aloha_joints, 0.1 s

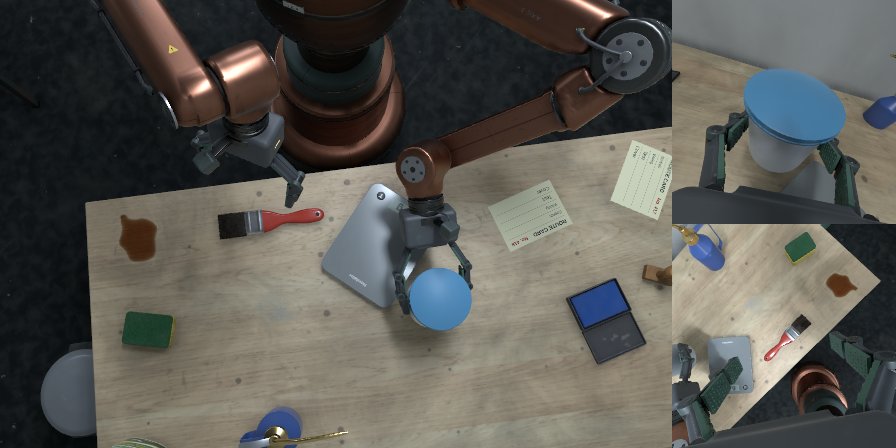R joints 123 12 -83 56 -75 84 -124, 544 239 262, 28 6 -96, 23 -97 1, 138. L joints 72 109 -111 134 3 -70 128, 494 613 96, 62 62 -48, 71 -70 0, 101. Torso joints 386. Camera 643 500 1159, -14 -12 -98, -60 80 -1
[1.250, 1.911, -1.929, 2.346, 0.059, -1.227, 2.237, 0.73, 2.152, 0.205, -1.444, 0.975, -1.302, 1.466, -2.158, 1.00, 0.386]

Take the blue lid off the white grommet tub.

[1.322, 1.744, -1.927, 2.404, 0.131, -1.414, 2.239, 0.67, 2.157, 0.095, -1.456, 0.864, -1.355, 1.385, -2.212, 1.00, 0.386]
